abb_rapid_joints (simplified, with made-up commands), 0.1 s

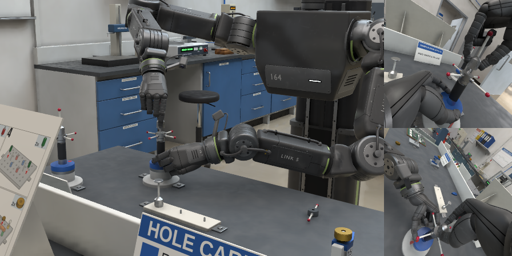R joints 115 55 -122 115 89 -38 15, 500 -160 150, 0 0 -100, 71 70 0, 5, tips 13 27 104, 13 51 105, 5 38 53, -9 35 47, -18 35 43. L joints 30 11 -51 93 39 -32 65, 498 -153 59, -11 -91 -41, -99 13 -2, 23, tips 13 -15 104, 14 -63 106, 5 -37 62, -8 -34 56, -18 -33 50. Torso joints 692. Base. Camera 1348 604 416, -76 -60 -24, -62 78 1
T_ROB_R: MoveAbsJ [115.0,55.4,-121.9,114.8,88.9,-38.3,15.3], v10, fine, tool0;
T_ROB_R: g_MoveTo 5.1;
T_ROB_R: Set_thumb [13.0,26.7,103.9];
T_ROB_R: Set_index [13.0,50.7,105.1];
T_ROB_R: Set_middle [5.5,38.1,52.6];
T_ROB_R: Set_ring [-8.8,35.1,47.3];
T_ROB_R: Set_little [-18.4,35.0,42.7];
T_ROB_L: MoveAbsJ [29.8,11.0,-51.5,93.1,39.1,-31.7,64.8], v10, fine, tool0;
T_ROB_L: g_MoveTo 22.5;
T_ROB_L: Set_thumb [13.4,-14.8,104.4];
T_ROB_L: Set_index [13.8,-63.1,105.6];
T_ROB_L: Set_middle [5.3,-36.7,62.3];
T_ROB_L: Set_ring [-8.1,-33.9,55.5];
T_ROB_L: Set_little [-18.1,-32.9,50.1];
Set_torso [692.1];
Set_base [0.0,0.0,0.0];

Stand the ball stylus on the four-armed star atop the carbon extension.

T_ROB_R: MoveAbsJ [114.3,55.4,-122.1,114.6,88.0,-37.3,15.5], v40, fine, tool0;
T_ROB_R: g_MoveTo 0.0;
T_ROB_R: Set_thumb [14.0,40.4,99.4];
T_ROB_R: Set_index [15.3,36.3,100.0];
T_ROB_R: Set_middle [5.5,38.1,52.5];
T_ROB_R: Set_ring [-8.9,35.3,47.2];
T_ROB_R: Set_little [-18.1,35.0,42.5];
T_ROB_L: MoveAbsJ [30.0,10.7,-51.9,91.8,39.6,-32.3,64.8], v80, fine, tool0;
T_ROB_L: g_MoveTo 24.9;
T_ROB_L: Set_thumb [6.2,-14.4,103.7];
T_ROB_L: Set_index [5.9,-67.0,104.6];
T_ROB_L: Set_middle [5.2,-36.8,62.9];
T_ROB_L: Set_ring [-8.2,-33.1,55.5];
T_ROB_L: Set_little [-18.0,-33.0,50.1];
Set_torso [691.2];
Set_base [-0.1,0.1,0.0];
